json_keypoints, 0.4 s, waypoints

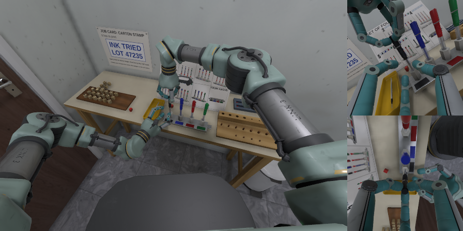R 610 -9 144, 0 0 -100, -65 76 0, 10, tips 0 -13 131, 11 6 132, -11 6 131. L 575 22 84, 82 -57 0, -57 -82 0, 36, tips 0 26 147, 22 -13 147, -22 -13 147. Base. Camera 104 -3 594, 66 -3 -75, -5 -100 0
{"right": {"points": [609.5, -8.4, 264.5, 619.5, -20.0, 144.5, 600.1, 2.5, 144.4], "thumb": [0.0, -13.4, 131.2], "index": [11.0, 6.2, 131.6], "middle": [-10.9, 6.2, 131.2]}, "left": {"points": [475.9, 90.1, 83.5, 558.9, -0.9, 83.9, 590.4, 44.9, 83.7], "thumb": [0.0, 26.2, 146.8], "index": [22.1, -12.7, 146.8], "middle": [-22.3, -12.8, 146.6]}, "base": [0.0, 0.0, 0.000]}

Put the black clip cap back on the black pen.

{"right": {"points": [609.5, -8.3, 265.9, 616.3, -16.2, 145.9, 603.2, -1.1, 145.9], "thumb": [0.0, -2.3, 123.3], "index": [-4.1, -4.7, 118.7], "middle": [4.1, -1.7, 119.4]}, "left": {"points": [476.8, 90.1, 83.0, 559.8, -0.9, 83.4, 591.3, 44.8, 83.1], "thumb": [0.0, 25.5, 146.7], "index": [21.7, -12.7, 146.8], "middle": [-21.9, -12.7, 146.5]}, "base": [0.0, 0.1, 0.000]}
